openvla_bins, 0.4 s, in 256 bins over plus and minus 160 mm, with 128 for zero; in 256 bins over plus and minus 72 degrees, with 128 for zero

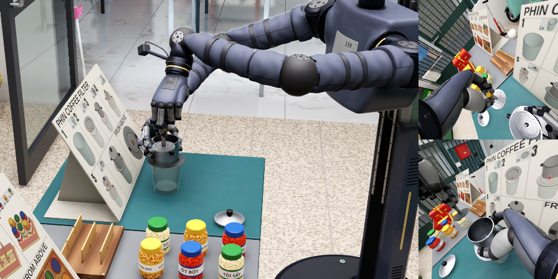R -116 25 1840, 36 78 -51, -91 16 -38, 60, tips 15 10 125, 24 85 125, 6 84 125, -10 41 58, -21 40 53. L -113 -24 1717, -2 90 43, 32 -40 86, 7, tips 15 -36 124, 24 -57 125, 6 -59 125, -10 -43 56, -22 -42 51. Base. Camera 929, 2 -90 -43

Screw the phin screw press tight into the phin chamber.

128 128 128 128 128 128 119 128 128 128 128 128 128 128 128 128 127 129 127 128 129 127 128 123 138 128 128 128 0 128 128 128 128 128 128 128 128 128 128 128 128 128 128 128 128 128 128
